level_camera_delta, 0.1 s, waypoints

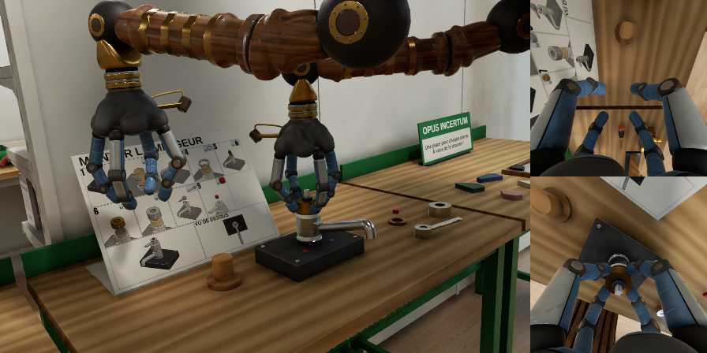R 69 297 948, 0 100 0, 91 0 40, 46, tips 0 -32 179, 33 0 179, -1 33 179, -33 -1 179. L -237 209 788, 0 100 0, 99 0 -12, 65, tips 0 43 179, 43 0 178, 0 -42 179, -43 0 179. Base. Camera 427, -2 24 97, 100 7 0

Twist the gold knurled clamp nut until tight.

R500499500500492500503t500498499i501500500m500502499r498500499 L500500500500500500499t500500500i500500500m499501500r500499500 B500500500
